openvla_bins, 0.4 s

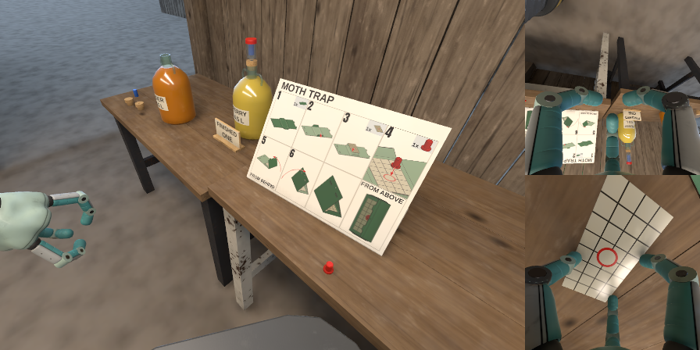R 693 168 576, 0 77 64, -55 54 -64, 91, tips 0 -58 147, 44 26 146, -44 26 146. L -340 110 479, 27 39 88, -96 13 23, 32, tips 0 24 132, 21 -12 132, -20 -12 132. Base. Camera 513, 0 -77 -64

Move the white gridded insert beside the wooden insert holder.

129 120 122 128 128 128 128 128 130 128 128 127 128 128 126 127 128 128 128 128 128 128 57 128 128 128 128 128 128 128 128 128 128 128 128
